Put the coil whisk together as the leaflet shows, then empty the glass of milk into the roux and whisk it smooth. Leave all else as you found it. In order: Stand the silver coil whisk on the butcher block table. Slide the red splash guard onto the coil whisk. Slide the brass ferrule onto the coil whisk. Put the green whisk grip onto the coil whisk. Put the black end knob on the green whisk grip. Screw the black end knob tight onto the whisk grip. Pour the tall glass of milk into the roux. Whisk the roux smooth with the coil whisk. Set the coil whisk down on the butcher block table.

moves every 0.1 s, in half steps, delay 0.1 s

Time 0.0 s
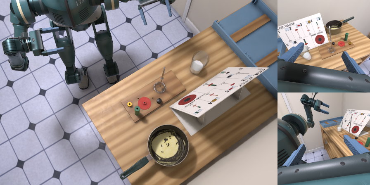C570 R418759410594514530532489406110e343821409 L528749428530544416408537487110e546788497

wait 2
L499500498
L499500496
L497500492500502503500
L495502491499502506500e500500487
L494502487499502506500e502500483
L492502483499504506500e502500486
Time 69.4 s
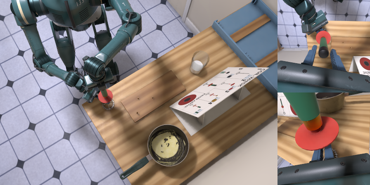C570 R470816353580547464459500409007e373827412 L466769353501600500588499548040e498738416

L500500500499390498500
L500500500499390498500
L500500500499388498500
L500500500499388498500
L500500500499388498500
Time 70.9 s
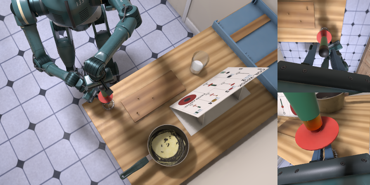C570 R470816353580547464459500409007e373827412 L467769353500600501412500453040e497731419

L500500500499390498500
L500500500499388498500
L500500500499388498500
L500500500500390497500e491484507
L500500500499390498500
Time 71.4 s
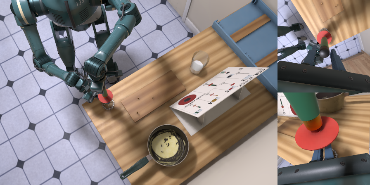C570 R470816353580547464459500409007e373827412 L466769353500600500497500400040e496729420

L500500500499388498500
L501500502499388498500
L500500500499414498500
L500500500499458498500
hold
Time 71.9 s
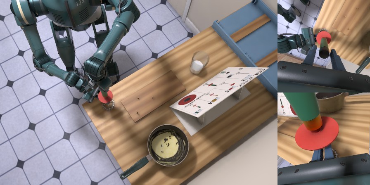C570 R470816353580547464459500409007e373827412 L467769354500600500577500437040e494725422

hold
L500500500501500502460
hold
hold
hold
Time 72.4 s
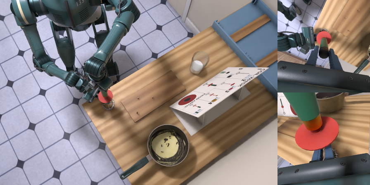C570 R470816353580547464459500409007e373827412 L467769353500600500578500437027e494725422

hold
hold
L500500500500526500500
L500500500500570500500
L500500500501600502500
L500500500501610502500
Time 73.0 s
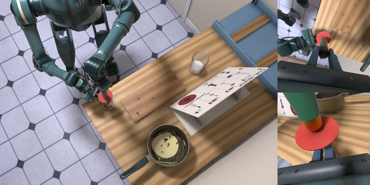C570 R470816353580547463459500409007e373827412 L467769353500600500560500420026e495726421

L500500500502612503500
L498500501502612503500
L498500501502612503500
L500500503504612502500
L500500503504612502500
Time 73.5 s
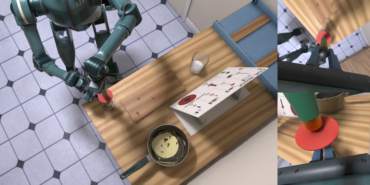C570 R470816353581547463459499409007e373827412 L467769353501600500462500408026e497729420

L500500503504612502500e500506497
L501500502504610502500
L500498500501610502500
L498498501501612502500
L498498501501612502500
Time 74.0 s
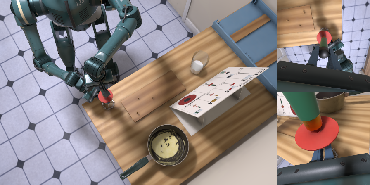C570 R471816353580547463459499409007e373827412 L467769353501600500401501487026e497732419

L500498503502612503500
L501498502502610503500
L501498502504612502500
L498498501504612502500
L498498501504612502500
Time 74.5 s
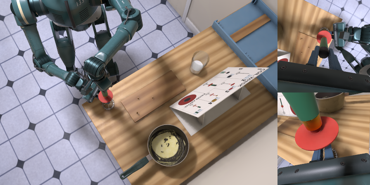C570 R471816353580548464459499409007e373826412 L467769353501600499439501579027e498735418

L500498503504612502500
L501498502504610502500e499502498
L501498502504610502500
L500498503504612502500
L500498503504612502500
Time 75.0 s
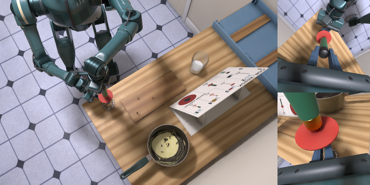C570 R470816353580548464459500409007e373826412 L467769353500600499538501593026e499736417

L501498502503612500500
L501498502503612500500
L501498502503612500500
L500498500503612500500
L500498500503586500500
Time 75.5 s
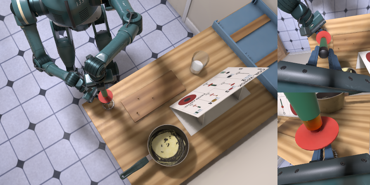C570 R471816353580547464459500409007e373826412 L467769353500600500599500513026e499739416

L498498501500542500500
hold
hold
hold
L500498500500500500514
hold
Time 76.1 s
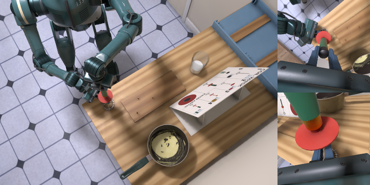C570 R470816353580547464459500409007e373827412 L467769353500600500597500474026e499739416

L500498500
hold
L500500500500476500500
L500502500500432500500
L500502500499400498500
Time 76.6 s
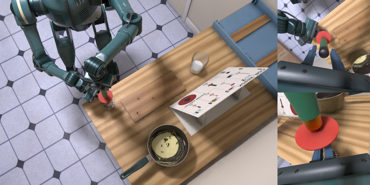C570 R470816353580547464459500409007e373826412 L467769354500600500598500481040e499739416

L500502500499390498500e498488504
L500500500499390498500
L500498500499390498500
L500500500499390498500
L500500500499390498500
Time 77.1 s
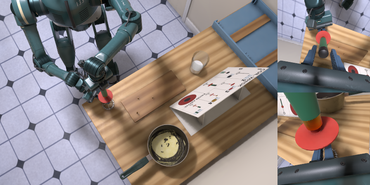C570 R470816353580547464459500409007e373827412 L467769354501600500570499572040e498737417

L500500500499390498500
L500500500499390498500
L500500500499390498500
L500500500499390498500
L500500500499390498500
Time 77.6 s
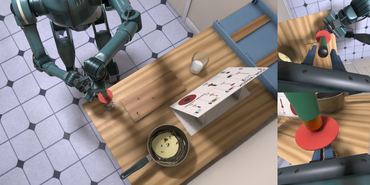C570 R470816353580547464459500409007e373827412 L467769353501600501474500597040e498736417

L500500500499390498500e498484507
L500500500499390498500
L500500500498390497500
L500502500498390497500
L500500500499392498500
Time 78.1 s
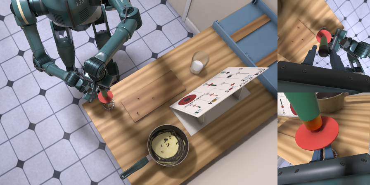C570 R470816353580547464459500409007e373827412 L467769353501600500401501517040e497732419

L500500500499390498500
L500500500499390498500
L500500500499390498500
L500500500499390498500
L500500500499390498500
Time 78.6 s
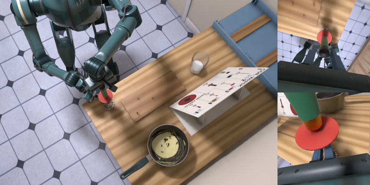C570 R470816353580547464459500409007e373827412 L467769353500600501427501432040e497731419

L500500500499390498500
L500500500499414498500
L500500500499458498500
hold
hold
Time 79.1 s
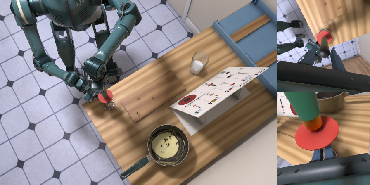C570 R470816353580547464459500409007e373827412 L466769353500600500499500400040e496729420

L500500500500502500460
hold
hold
hold
hold
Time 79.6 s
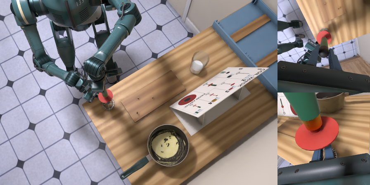C570 R471816353580547464459499409007e373827412 L466769353501600500498500400027e496729420

hold
L501500502501524502500
L501500502501568502500
L500500500501600502500
L500500500504608502500e498506497
L500500500504610502500
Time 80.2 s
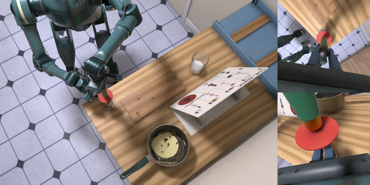C570 R471816353580547464459499409007e373827412 L467769353501600499456500410027e497730420

L500500503504610502500
L500500503504610502500
L501498502501610502500
L500498500501610502500
L500498500501610502500
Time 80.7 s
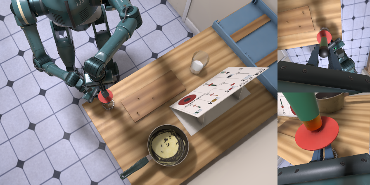C570 R470816353580547463459499409007e373827412 L467769353500600500400500491027e498732419

L498498501502610503500
L498498501502610503500
L498498501502610503500
L498498501502610503500
L498498501502610503500
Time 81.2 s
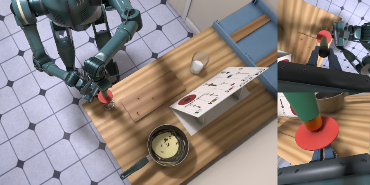C570 R470816353580547464459500409007e373827412 L467769353501600500441501581027e498735418

L500498503504610502500
L500498503504610502500
L500498503504610502500e499502498
L500498503504610502500
L500498503504612502500
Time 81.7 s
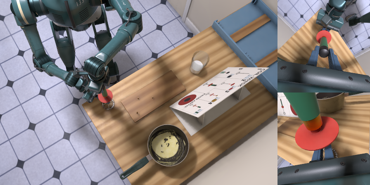C570 R470816353580547463459499409007e373827412 L467770353500600499539501592027e499737417

L501498502504612502500
L500498500503612500500
R500502500502500499500 L500498500503610500500
L498498501501610502500
L500498503501586502500
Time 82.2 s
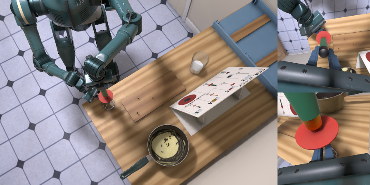C570 R470816352580547463458499409008e373827412 L467770353501600500599499513027e498739416

L501498502501544502500
L500498500
hold
hold
R500500500502500499538 L498498501501500502524
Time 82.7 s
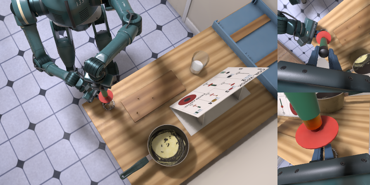C570 R470816353580547463459499409007e373827412 L467770353501600500597499474027e498739416

hold
hold
hold
hold
hold
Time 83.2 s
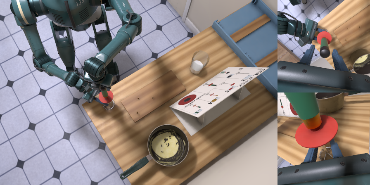C570 R470816353580547463459500409039e373827412 L467769353500600501597500474051e498739416

hold
hold
R494500502 L500496500
R483498508 L500486500
R462498517 L500472500
R444494526 L500458500
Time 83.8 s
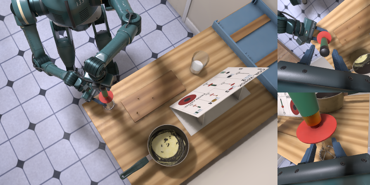C570 R468816354580547463459500409045e371827413 L467767353500600501597500474051e498739416

R430494527502500506500e452516517 L498456501
R423494525507500515500 L498466501
R424494520510502523500 L499482498499478498540
R426494510515504529500 L502494499499438498540
R431494506518504532500 L502498499499410498540e497482510
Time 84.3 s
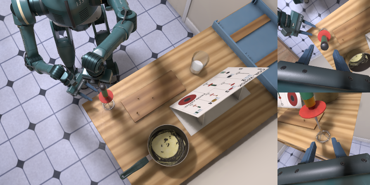C570 R448815360573558465457500410045e359829414 L466759353501600501599500487060e493734416

R433494505516502533500 L502500499499400498540
R443494505514502527500 L500500500499400498535
R458496502511502520500 L500500500499402498500
R478498502507502512500 L500500500499400498500
L500500500499400498500
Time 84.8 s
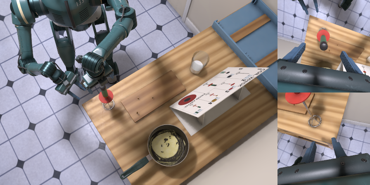C570 R433813361556577471455500411045e354822406 L467759353501600501571499571105e492731417

L500500500499402498500
R500500500 L500500500499400498500e499490506
L500500500499400498500
L500500500499402498500
L500500500499402498500
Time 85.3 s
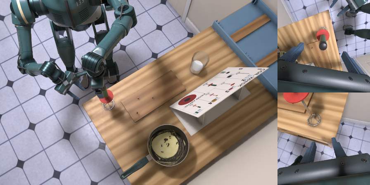C570 R433813361555578472454500411045e354821405 L467759353500600501484499599109e492730418

L500500500499402498500
L500500500499400498500
L500500500499400498500
L500500500499402498500
L500500500499402498500
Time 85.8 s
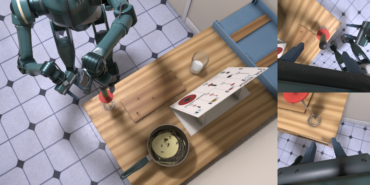C570 R433813361555578472454500411045e354821405 L467759353500600501411500546109e492728419

L505502503498420497500e506486511
L516504508496456495500
L536508517491478492500
L560512527486482488500
L576516534484478487500
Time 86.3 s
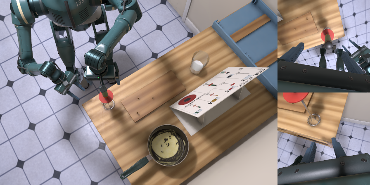C570 R433813361555578472454500411045e354821405 L472760356505600496400505497109e497725423

L580516536483474485500
L581516538482474484500
L581518538482474484500
L581520538482472484500
L578520538484472482500
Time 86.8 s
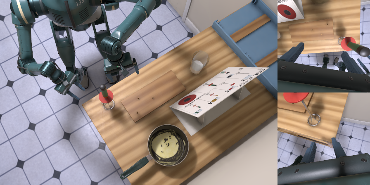C570 R433813361555578472454500411045e354821405 L496766367524596482407517468109e520723441

L575520537484474482500
L574522536482474484500
L573524534482472484500
L571526535484472482500
L569528535484474482500
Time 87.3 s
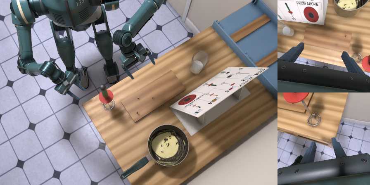C570 R433813361555578472454500411045e354821405 L514772377542588476420523444109e530725451

L567528533482474484500
L566530532482472484500
L564532533482472484500
L563532532484472482500
L560534531485472484500
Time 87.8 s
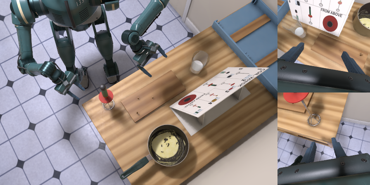C570 R433813361555578472454500411045e354821405 L534781387563574476443522421109e539733462

L558536531483474485500
L558536531482474484500e524544517
L559536532482472484500e522548515
L558536531482472484500
L556534532482474484500
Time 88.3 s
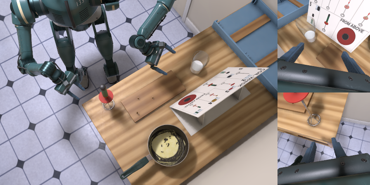C570 R433813361555578472454500411045e354821405 L548790395577562483466516407109e544742466

L556536532482474484500e516544513
L556536532482474484500
L553536532485474484500
L544528526487478487500
L529520518491484492500
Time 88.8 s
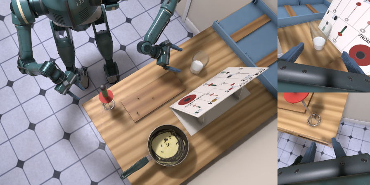C570 R433813361555578472454500411045e354821405 L563800404588547495492504400109e548751469

L516510510493492495500
L505504503
hold
hold
hold
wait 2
